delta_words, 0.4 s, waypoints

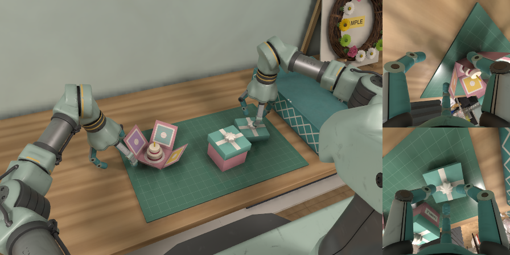R 254 660 783, 0 100 3, 82 2 -58, 46, tips 0 -31 146, 27 15 147, -27 16 146. L -161 693 612, 31 94 13, 9 -17 98, 91, tips 0 53 146, 46 -27 146, -46 -27 146. Base. Camera 1540, 4 68 73, 100 -7 0

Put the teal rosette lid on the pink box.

R down 33 close 11t500506499i492496498m506496499 L right 0 open 1t500500500i500500500m500500500 B500500500
